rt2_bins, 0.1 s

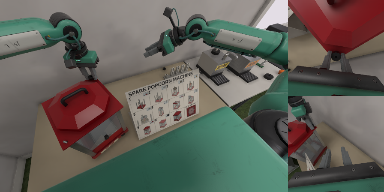R 544 -237 370, 47 67 -57, 82 -58 0, 30. L 566 36 303, 0 0 -100, 44 90 0, 26. Base. Head -24 54. Camera 122 -31 674, 54 -24 -81, -41 -91 0

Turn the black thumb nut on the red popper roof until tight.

0 128 128 128 128 128 128 186 128 128 128 128 128 91 255 128 128 128 128 128
